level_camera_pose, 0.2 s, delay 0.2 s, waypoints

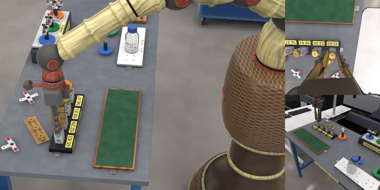R -234 1130 1117, 0 100 0, 2 0 -100, 30. Camera 1231, 3 66 75, 100 -4 0
R442783529500600500502500400030

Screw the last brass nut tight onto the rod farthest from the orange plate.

R442782529500600501508500400013
